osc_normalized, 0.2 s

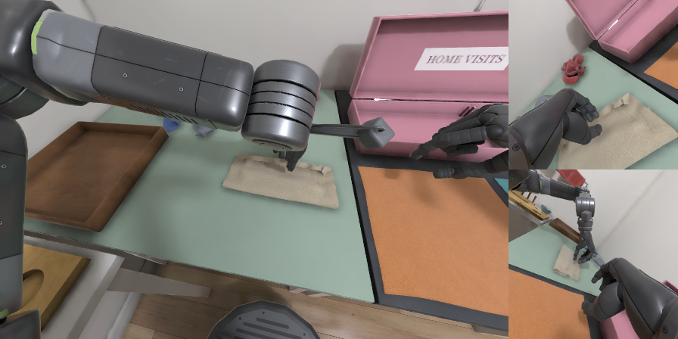R 497 -229 872, 13 48 -87, 22 84 50, 25, tips 15 19 124, 15 75 125, 6 43 74, -10 40 66, -22 39 59. L 518 0 817, 0 0 -100, -99 12 0, 12, tips 15 -33 124, 21 -60 126, 4 -61 125, -13 -61 122, -27 -63 109. Base. Head 12 32. Camera 261 16 1115, 59 17 -79, 19 -98 -7

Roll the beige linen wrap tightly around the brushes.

[0.000, 0.000, 0.000, 0.000, 0.000, 0.000, 0.48, 0.000, 0.000, 0.000, 0.000, 0.000, 0.000, 0.000, 0.000, 0.000, 0.000, 0.000, 0.000, 0.000, 0.000, 0.000, 0.001, 0.013, -0.029, 0.000, 0.000, 0.000, 0.75, 0.000, 0.000, 0.000, 0.000, 0.000, 0.000, 0.000, 0.000, 0.000, 0.000, 0.000, 0.000, 0.000, 0.000, 0.000, 0.000, 0.000, 0.000, 0.000, 0.000]
